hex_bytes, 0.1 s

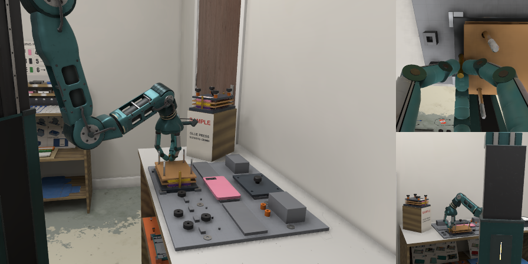R -90 356 1071, 2 100 4, -25 4 -97, 6, tips 0 -12 152, 8 5 152, -10 6 152. Base. Camera 425, 1 24 97, 100 -3 0

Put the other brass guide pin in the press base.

8007FD7AF800800800F1D8007F180181480E8047EC80E804800800800
